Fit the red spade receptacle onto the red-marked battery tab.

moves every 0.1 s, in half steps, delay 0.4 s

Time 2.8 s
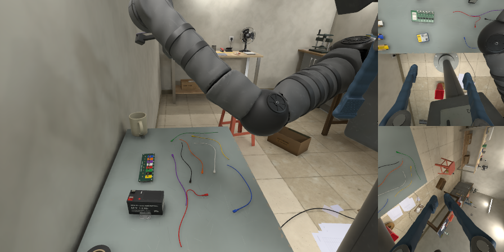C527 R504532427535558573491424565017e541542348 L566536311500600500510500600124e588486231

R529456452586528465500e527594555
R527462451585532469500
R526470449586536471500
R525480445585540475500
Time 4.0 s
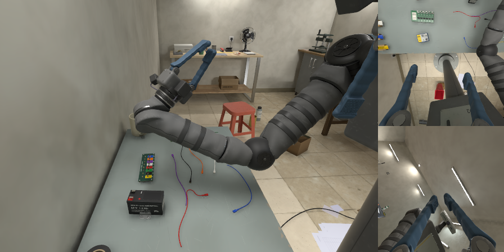C527 R517515402564433537445426461017e554587374 L566536311500600500510500600124e588486231

R524576442579544539500e494462724
R522584448575538551500e490426740
R521592452571532558500e486392724
R518598457569526566500e482368694
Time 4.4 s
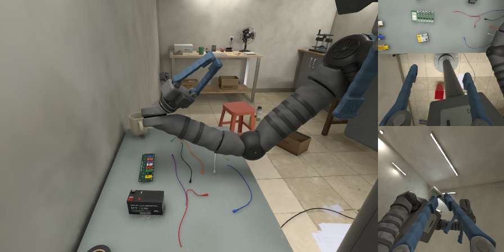C527 R521523390570431483434446447017e555592393 L566536311500600500510500600124e588486231

R514604462566520571500e479360658
R506608469563512575500e477362618
R501610473560506578500e477380579
R494610478558500579500e476402545
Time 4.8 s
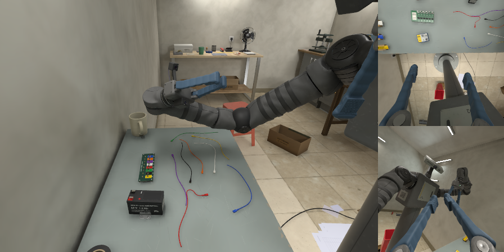C527 R524535380577464447436452440017e554584426 L566536311500600500510500600124e588486231

R488610482558494579500e475424522
R486612484558488579500
R483614485558482577500
R483616487556476577500
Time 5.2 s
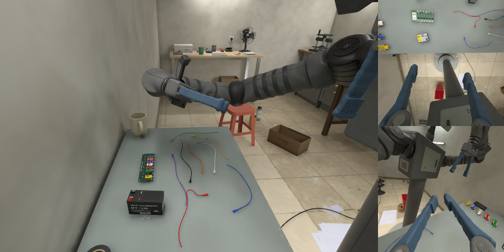C527 R526552374578513438451452428017e550564446 L566536311500600500510500600124e588486231

R480616490555472575500
R480616490551468573500
R478616490548464575500
R480616489542462569500
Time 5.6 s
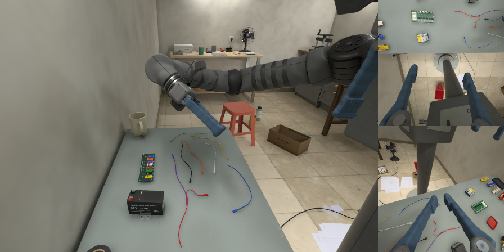C527 R524569371566560455475461411017e546554449 L566536311500600500510500600124e588486231

R483616487535462563500
R489612487525470548500
R492606490514480533500
R496596493
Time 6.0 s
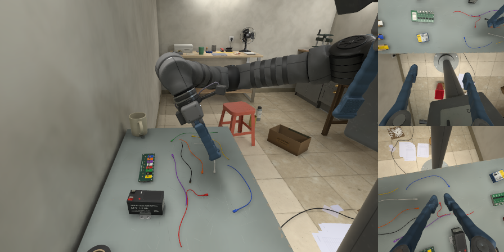C527 R522586370545587482499480402017e542549446 L566536311500600500510500600124e588486231

R499582498502496507500
R500560500
R502536501
hold
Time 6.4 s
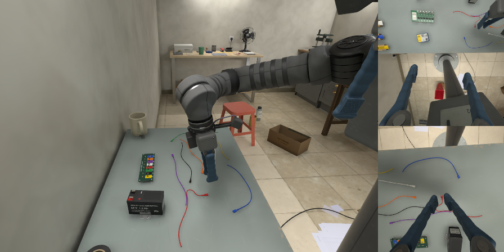C527 R519605368518598503520499402017e540551442 L566536311500600500510500600124e588486231

hold
hold
hold
R499516502500504500494
